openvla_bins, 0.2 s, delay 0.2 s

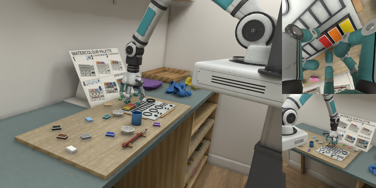R -51 36 1188, -9 96 27, -88 -20 44, 35, tips 0 -40 147, 26 -8 108, 10 15 146, -11 15 146, -26 -8 109. Base. Camera 406, 9 -96 -27

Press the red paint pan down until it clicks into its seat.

121 131 133 130 128 130 57 128 128 128 128 128 128 128 128 128 128 128 128 128 128 128 128 128 128
